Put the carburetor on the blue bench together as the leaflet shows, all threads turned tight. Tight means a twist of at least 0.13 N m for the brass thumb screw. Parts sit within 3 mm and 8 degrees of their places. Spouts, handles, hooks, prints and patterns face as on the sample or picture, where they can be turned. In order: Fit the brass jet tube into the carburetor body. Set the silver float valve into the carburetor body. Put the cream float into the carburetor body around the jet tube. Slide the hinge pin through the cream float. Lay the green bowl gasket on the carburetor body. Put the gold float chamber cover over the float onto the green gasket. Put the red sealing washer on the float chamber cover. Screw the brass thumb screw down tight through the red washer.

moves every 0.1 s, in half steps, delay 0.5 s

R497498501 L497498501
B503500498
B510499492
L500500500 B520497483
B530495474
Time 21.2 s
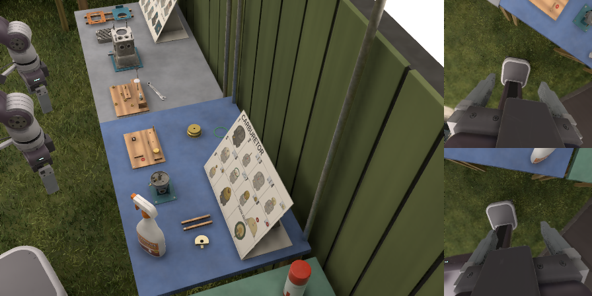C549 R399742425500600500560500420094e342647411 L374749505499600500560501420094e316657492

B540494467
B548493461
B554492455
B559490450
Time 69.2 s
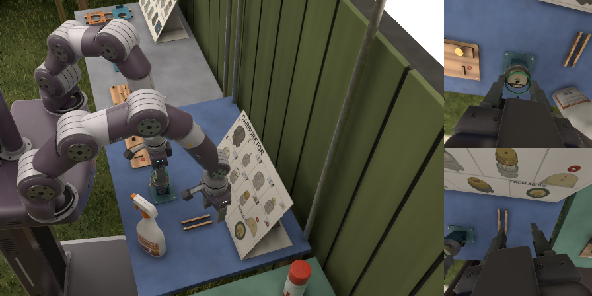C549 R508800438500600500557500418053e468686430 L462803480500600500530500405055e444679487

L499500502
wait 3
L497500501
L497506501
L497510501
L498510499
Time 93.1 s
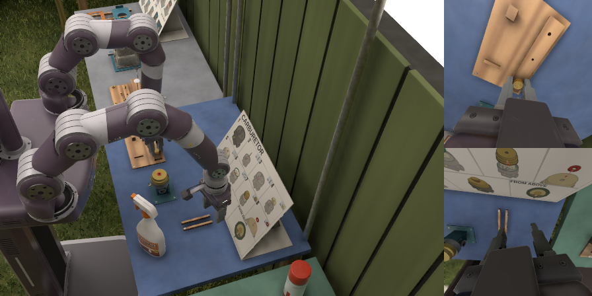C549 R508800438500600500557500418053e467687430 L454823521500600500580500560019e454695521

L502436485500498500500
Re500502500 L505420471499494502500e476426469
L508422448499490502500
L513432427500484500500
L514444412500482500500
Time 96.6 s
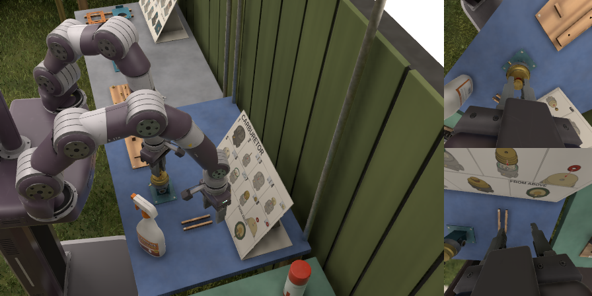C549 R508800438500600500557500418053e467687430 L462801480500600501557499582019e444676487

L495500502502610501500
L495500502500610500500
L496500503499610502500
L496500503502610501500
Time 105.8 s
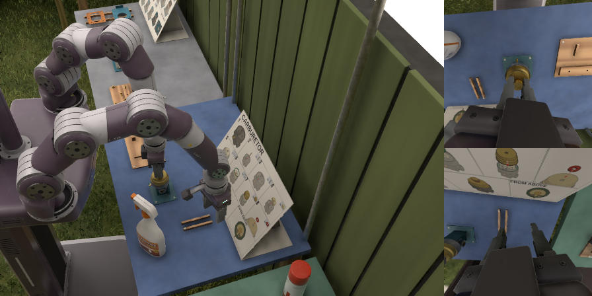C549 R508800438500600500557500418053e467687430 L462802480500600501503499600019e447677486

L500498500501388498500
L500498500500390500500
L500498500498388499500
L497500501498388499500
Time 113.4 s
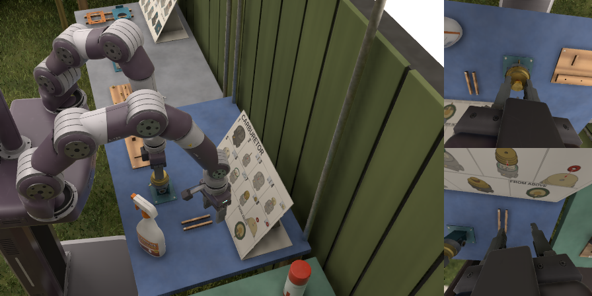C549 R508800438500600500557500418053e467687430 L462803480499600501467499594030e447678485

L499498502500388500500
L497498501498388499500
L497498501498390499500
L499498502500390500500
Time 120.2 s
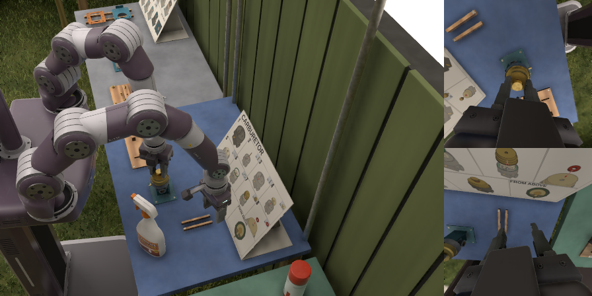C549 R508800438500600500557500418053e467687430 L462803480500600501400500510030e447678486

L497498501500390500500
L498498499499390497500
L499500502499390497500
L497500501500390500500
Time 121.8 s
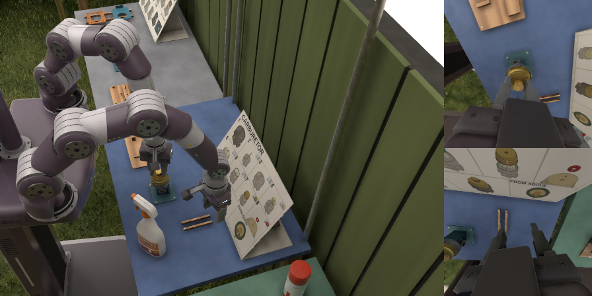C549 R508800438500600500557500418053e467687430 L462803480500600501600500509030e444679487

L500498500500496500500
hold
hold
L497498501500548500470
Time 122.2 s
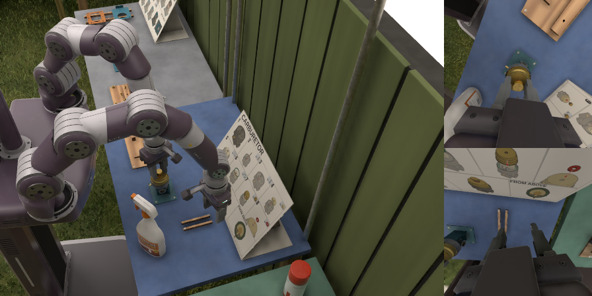C549 R508800438500600500557500418053e467687430 L462803480499600501565499576030e444679487

L497500501500594500500
L497500501500610500500
L496500500502610501500
L496500500502612501500
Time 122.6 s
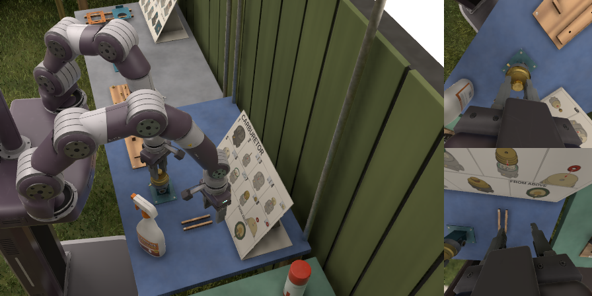C549 R508800438500600500557500418053e467687430 L462803480500600501561499579030e444679487

L496500500502612501500
L496500500501610503500
L496500500501612503500
L496500500499612502500
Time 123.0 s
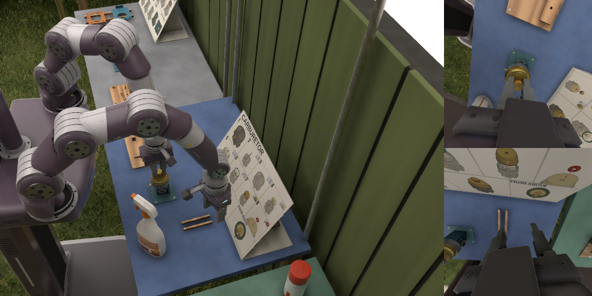C549 R508800438500600500557500418053e467687430 L462803480500600501597500525019e444679487

L496500500501610503500
L496500500502610501500
L496500500502612501500
L496500500502610501500
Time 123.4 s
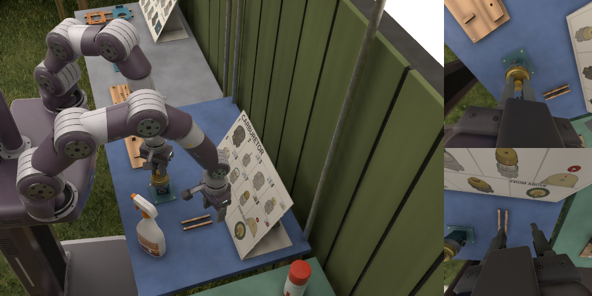C549 R508800438500600500557500418053e467687430 L462803480500600501584501445019e445679487

L495500502502610501500
L495500502501612503500
L495500502502612501500
L495500502502612501500
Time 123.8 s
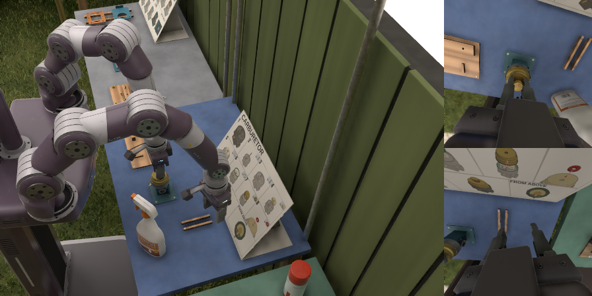C549 R508800438500600500557500418053e467687430 L462803480500600501515501401019e445678487

L495500502502612501500
L495500502502612501500
L496500503502610501500
L496500503502610501500
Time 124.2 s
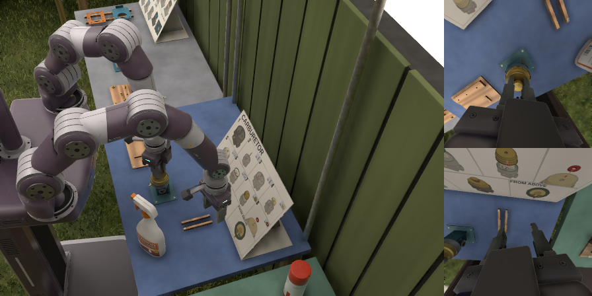C549 R508800438500600500557500418053e467687430 L462803480500600500437500422019e446678486

L496500503502612501500
L497500501502610501500
L497500501502610501500
L497500501502610501500
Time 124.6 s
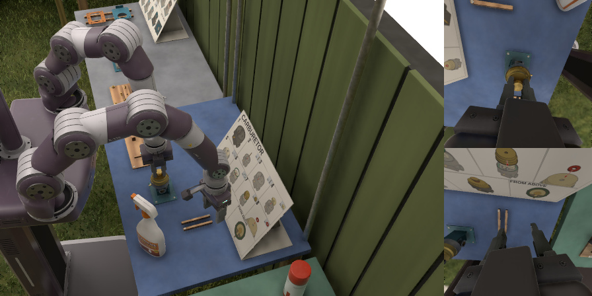C549 R508800438500600500557500418053e467687430 L462803480500600501400500495019e447678486

L497500501502610501500
L497500501502612501500
L497500501499604502500
L497500501499564502500
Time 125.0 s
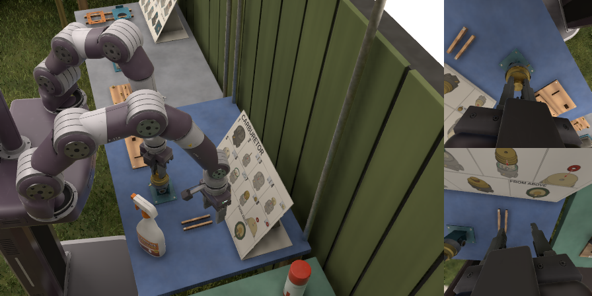C549 R508800438500600500557500418053e467687430 L462803480500600501429499571019e447678486

L497500501500516500511
L497500501500458500500
L498500499500412500500
L498500499500392500500
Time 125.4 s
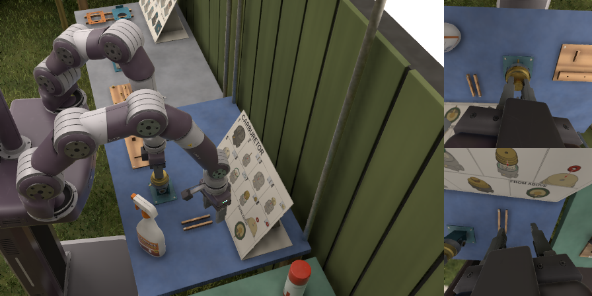C549 R508800438500600500557500418053e467687430 L462803480500600501495499600019e448678485

L497498501501390498500
L497498501501388498500
L500498500498388499500
L500500500498390499500
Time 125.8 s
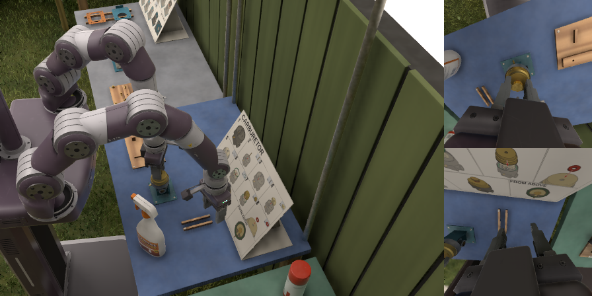C549 R508800438500600500557500418053e467687430 L462803480499600501500499600030e448678485

L499498502500390500500
L497498501500388500500
L498498499500390500500
L500498500500390500500
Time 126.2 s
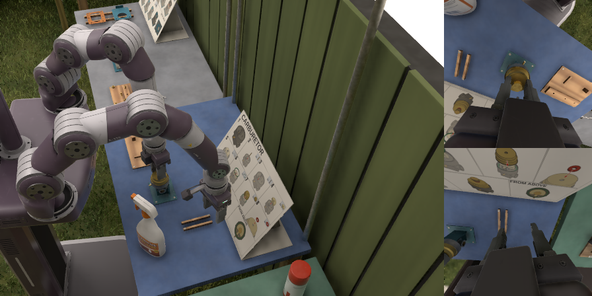C549 R508800438500600500557500418053e467687430 L462803480500600501426499567030e448678485

L497500501501390498500
L497500501501390498500
L499498502498388499500
L497498501498388499500
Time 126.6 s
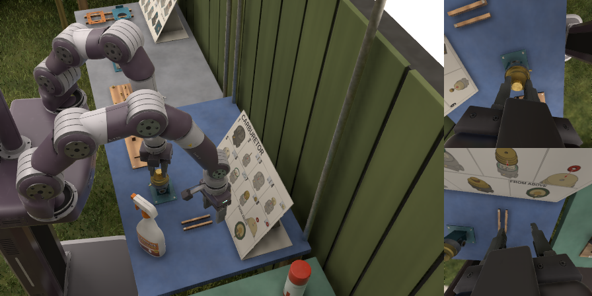C549 R508800438500600500557500418053e467687430 L462803480499600501401499490030e447678486

L497498501498388499500
L497498501500390500500
L497498501500390500500
L498498499501390498500
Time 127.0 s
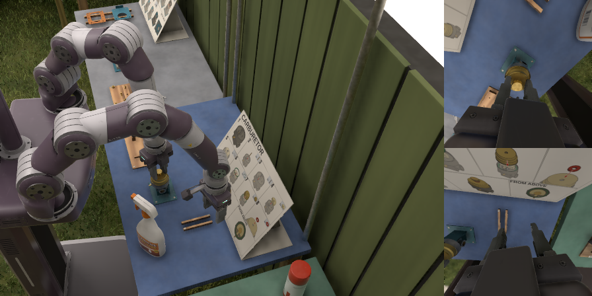C549 R508800438500600500557500418053e467687430 L462804480500600502432501427030e447679486

L500498500499388497500
L497500501498390499500
L497500501498388499500
L497498501500390500500
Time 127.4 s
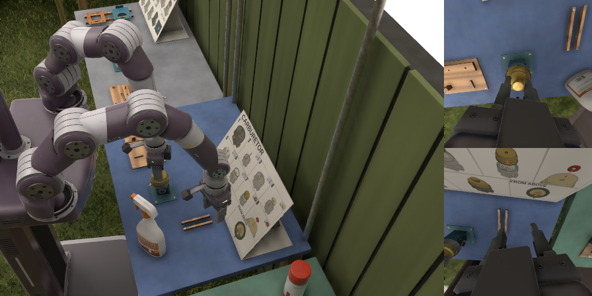C549 R508800438500600500557500418053e467687430 L462803480499600501519501402030e446679486

L497498501500390500500
L498498499499390497500
L497498501499390497500
L497498501500390500500
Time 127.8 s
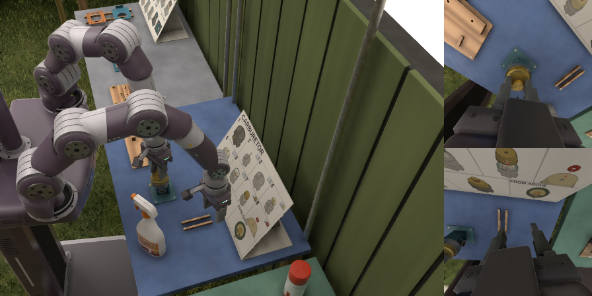C549 R508800438500600500557500418053e467687430 L462804480499600501586501449030e446679486

L500498500500396500500
L500500500500436500500
L497500501500478500500
hold
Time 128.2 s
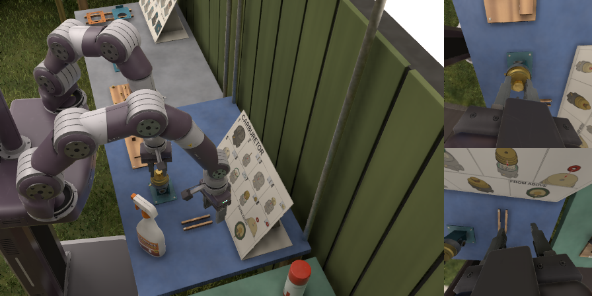C549 R508800438500600500557500418053e467687430 L462803480500600501596500529030e445679487

hold
L497498501500546500470
L497498501500594500500
L497498501500610500500
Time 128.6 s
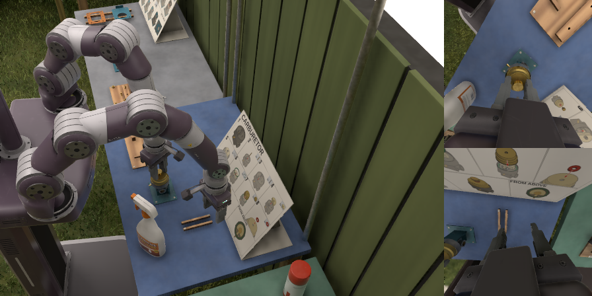C549 R508800438500600500557500418053e467687430 L462804480499600501562500578030e445679487

L496498500500610500500
L496498500500612500500
L496498500502612501500
L496498500502610501500
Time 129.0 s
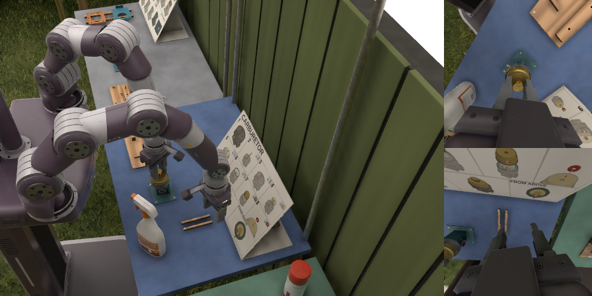C549 R508800438500600500557500418053e467687430 L462804480499600501572500570019e445679487

L496498500502610501500
L496498500501610503500
L496498500501610503500
L496500500502612501500
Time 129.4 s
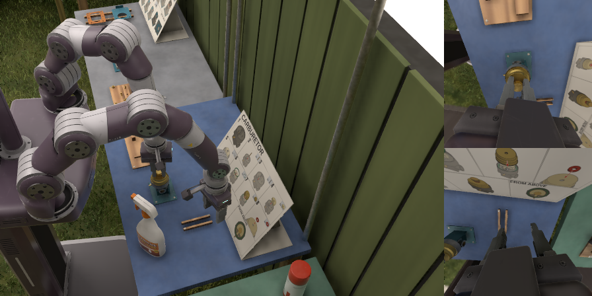C549 R508800438500600500557500418053e467687430 L462804480500600501600500493019e445679487

L496500500502610501500
L495500502501612503500
L495500502501612503500
L495500502502612501500
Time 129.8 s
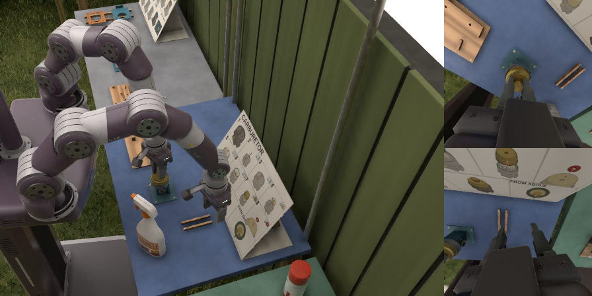C549 R508800438500600500557500418053e467687430 L462804480500600501562501422019e445679487

L497498501500500500500
hold
hold
hold
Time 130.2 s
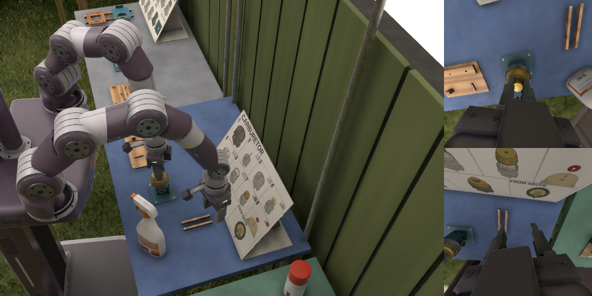C549 R508800438500600500557500418053e467687430 L462804480500600500474500404019e446679486

hold
L500498500500498500522
hold
hold
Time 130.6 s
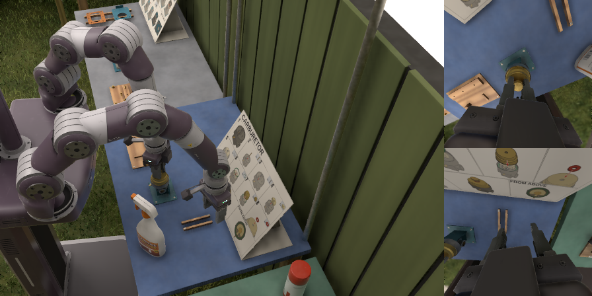C549 R508800438500600500557500418053e467687430 L462804480500600501463500407019e446679486

hold
hold
L497490501
L497476501
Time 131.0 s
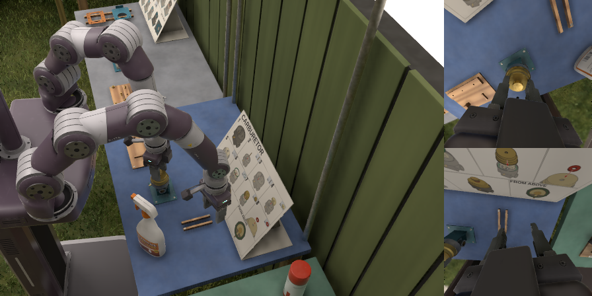C549 R508800438500600500557500418053e467687430 L462804480499600501464500407041e446679486

L495460502
L488446505
L476442510
L462448515
L457456515
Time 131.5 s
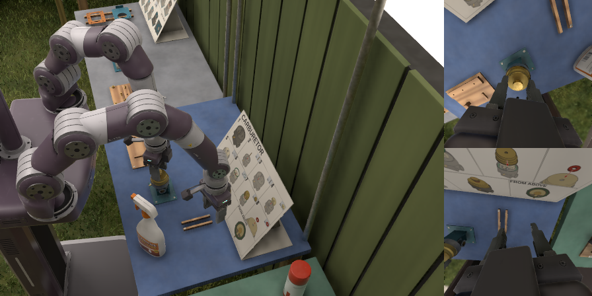C549 R508800438500600500557500418053e467687430 L462801480500600501464500407041e445677487

L460464514
L468474512
L479484509
L488490505
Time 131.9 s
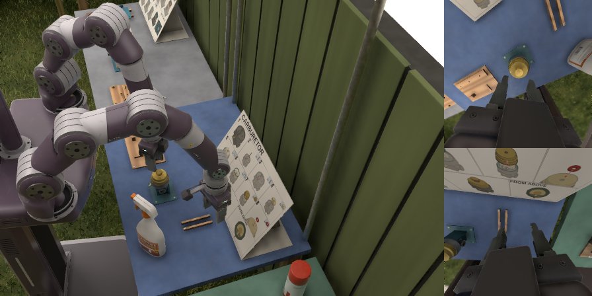C549 R508800438500600500557500418053e467687430 L458790482500600500464500407041e436667491

L495496502500500500500
hold
hold
hold
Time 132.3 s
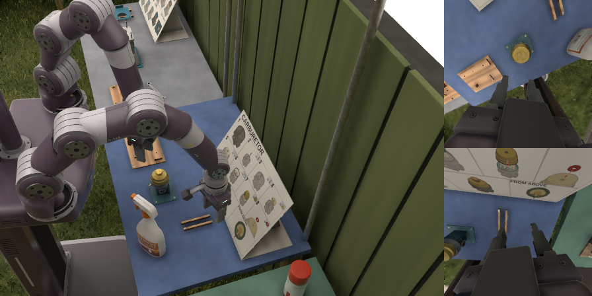C549 R508800438500600500557500418053e467687430 L451784485500600500464500407041e430661493

hold
hold
hold
hold
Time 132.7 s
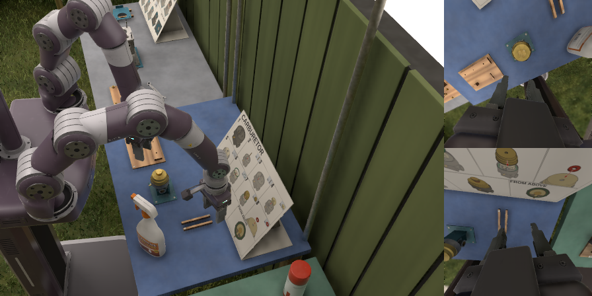C549 R508800438500600500557500418053e467687430 L451784485500600500464500407041e429661494

hold
hold
hold
hold
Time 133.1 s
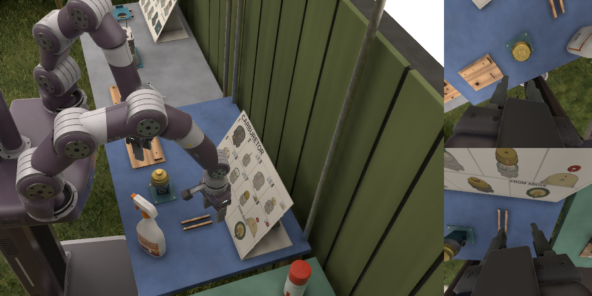C549 R508800438500600500557500418053e467687430 L451784485500600500464500407041e429661493

hold
hold
hold
hold
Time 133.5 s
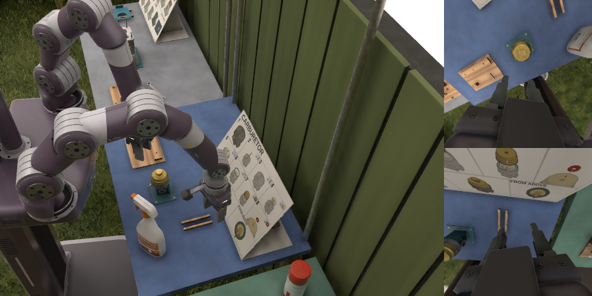C549 R508800438500600500557500418053e467687430 L451784485500600500464500407041e429661493

done
